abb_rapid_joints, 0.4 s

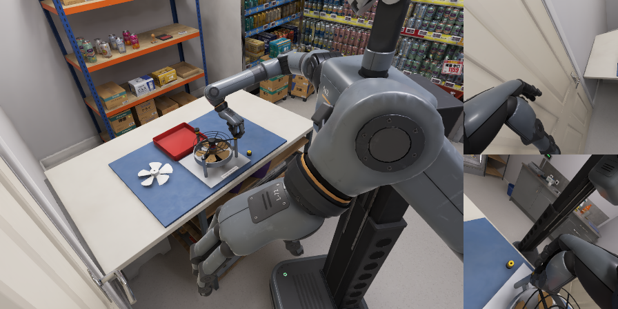R joints 1 74 -16 96 102 -101 -127, 346 -459 165, -1 0 -100, -74 67 1, 17, tips 19 27 124, 25 59 125, 6 64 125, -13 42 57. L joints -5 88 50 121 94 -97 28, 428 415 616, 0 0 -100, -100 0 0, 96, tips 17 13 122, 29 -106 123, 6 -107 125, -18 -107 121. Torso joints 863. Base. Camera 459 602 946, -6 -76 -65, -99 12 -5
T_ROB_R: MoveAbsJ [1.3,74.1,-16.1,96.3,102.0,-100.9,-126.8], vmax, fine, tool0;
T_ROB_R: g_MoveTo 17.3;
T_ROB_R: Set_thumb [19.0,27.4,123.9];
T_ROB_R: Set_index [24.6,58.8,124.6];
T_ROB_R: Set_middle [5.6,63.7,124.7];
T_ROB_R: Set_ring [-13.5,42.1,57.0];
T_ROB_L: MoveAbsJ [-5.3,87.9,50.3,120.8,93.8,-97.4,28.4], vmax, fine, tool0;
T_ROB_L: g_MoveTo 96.0;
T_ROB_L: Set_thumb [16.9,12.7,121.9];
T_ROB_L: Set_index [29.1,-106.0,123.5];
T_ROB_L: Set_middle [5.6,-106.9,124.6];
T_ROB_L: Set_ring [-18.0,-107.0,121.0];
Set_torso [863.2];
Set_base [0.0,0.0,0.0];

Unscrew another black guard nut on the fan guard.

T_ROB_R: MoveAbsJ [1.6,74.0,-16.1,96.2,102.0,-101.0,-126.7], vmax, fine, tool0;
T_ROB_R: g_MoveTo 32.8;
T_ROB_R: Set_thumb [16.8,20.3,123.5];
T_ROB_R: Set_index [25.7,71.6,124.3];
T_ROB_R: Set_middle [5.6,70.6,124.7];
T_ROB_R: Set_ring [-13.5,41.1,61.0];
Set_base [0.0,0.0,0.1];
